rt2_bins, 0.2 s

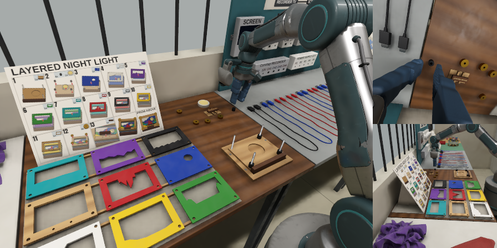R 677 -12 55, -4 10 -99, -29 95 11, 28. Base. Camera -65 399 503, 78 -21 -59, -22 -97 5

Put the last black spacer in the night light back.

0 127 129 114 128 128 128 177 128 128 128
